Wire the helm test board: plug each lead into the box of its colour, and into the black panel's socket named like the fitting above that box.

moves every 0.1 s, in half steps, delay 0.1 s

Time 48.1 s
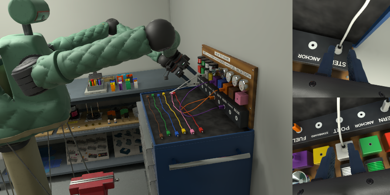C521 R561605598569572507490500599025e508527474 L557627634569572508488500599025e429531701

R433496438498522500500 L425430516500484500500e461468522
R460498420500532500500 L451426517500478500500e476466509
R481500409500538502503 L471432513500476502503
R497500402500540502500 L490450501502474502500
R504502394500540502500 L499468490502472502500
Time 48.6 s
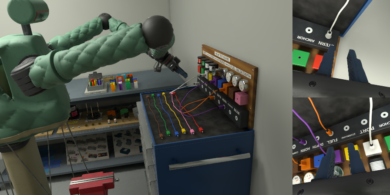C521 R552605579569572488517500599026e506525465 L545611638566572521470500595028e422522705

R504498388500540500500 L503484474500472500500
R502496386500540500500 L502492466500474500500e555498453
R500496382500540500500 L500496458500474500500e561498445
R500496380500538500500 L501494450500474500500
R502498378498538500500 L503496444500474500500
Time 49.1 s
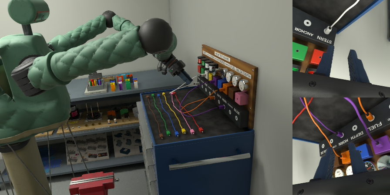C521 R553605546559572464553499585028e503526449 L547609628558572537446501584028e433519694

R502502380498538500500 L505496444502474500500
R502512384500538500500e487518449 L505498444502474500500e566508429
R502524388500540500500 L503498446500474500500e560506431
R499538398500540500500 L502496454500474500500
R497554410498540500500 L500496462500474500500
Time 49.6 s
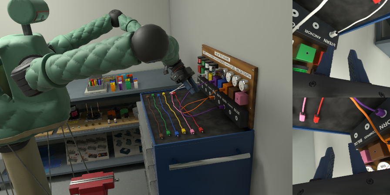C521 R554612517543572446579499562028e498530432 L548609614548572550428500569028e446519678

R496570426498538500500 L501498474500474500500
R495582436498540500500 L499498484500474500500
R495582452500538500500 L498498494500474500500
R494578464500540500500 L496496500500472500500e528516463
R495562478500538500500 L495496510500474500500
